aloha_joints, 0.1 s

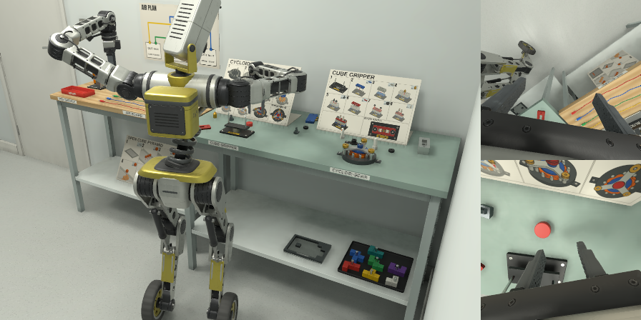R joints 89 42 -90 92 -91 90 43, 484 -197 86, -1 0 -100, 12 -99 0, 52. L joints 22 121 -1 107 -55 102 -51, 285 425 317, 0 0 -100, 91 41 0, 110. Torso joints 401. Base. Camera -1472 -601 778, 88 22 -43, 24 -97 0
[0.390, 2.114, -0.021, 1.867, -0.959, 1.780, -0.897, 1.00, 1.545, 0.729, -1.567, 1.605, -1.589, 1.564, 0.752, 0.47, 0.401, 0.000, 0.000, 0.000]

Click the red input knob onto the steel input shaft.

[0.391, 2.114, -0.021, 1.868, -0.959, 1.781, -0.896, 1.00, 1.536, 0.613, -1.566, 1.514, -1.603, 1.553, 0.724, 0.47, 0.401, 0.000, 0.000, 0.000]
